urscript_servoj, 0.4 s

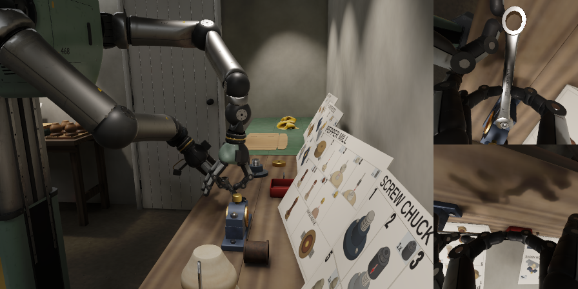R joints 42 -8 -94 79 -12 -80 -1, 454 221 77, 64 11 -76, -29 95 -11, 4, tips 0 -12 129, 23 102 129, 0 10 130, -23 102 130. L joints 88 21 -124 86 -57 8 -2, 504 136 76, -13 -3 -99, 92 38 -13, 11, tips 0 17 129, 23 -77 145, 0 -12 131, -23 -78 145. Torso joints 917. Base. Camera 676 -868 435, -20 96 -21, 98 19 -4
servoj([0.7388, -0.1386, -1.6390, 1.3751, -0.2170, -1.3996, -0.0097]) # right
rq_move(248) # right
set_thumb([0.000, -0.012, 0.129]) # right
set_index([0.023, 0.102, 0.129]) # right
set_middle([0.000, 0.010, 0.130]) # right
set_ring([-0.023, 0.102, 0.130]) # right
servoj([1.5445, 0.3655, -2.1696, 1.4938, -0.9887, 0.1436, -0.0389]) # left
rq_move(233) # left
set_thumb([0.000, 0.017, 0.129]) # left
set_index([0.023, -0.077, 0.145]) # left
set_middle([0.000, -0.012, 0.131]) # left
set_ring([-0.023, -0.078, 0.145]) # left
set_torso([0.917])
set_base([0.000, 0.000, 0.0000])

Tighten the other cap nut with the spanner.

servoj([0.7381, -0.1730, -1.6157, 1.3070, -0.2085, -1.3952, -0.0094]) # right
rq_move(229) # right
set_thumb([0.000, -0.013, 0.129]) # right
set_index([0.023, 0.103, 0.129]) # right
set_middle([0.000, 0.019, 0.136]) # right
set_ring([-0.023, 0.104, 0.128]) # right
servoj([1.5489, 0.3603, -2.1794, 1.4781, -0.9819, 0.1556, -0.0918]) # left
rq_move(255) # left
set_thumb([0.000, 0.010, 0.126]) # left
set_index([0.023, -0.078, 0.145]) # left
set_middle([0.000, 0.002, 0.122]) # left
set_base([0.000, 0.000, 0.0002])
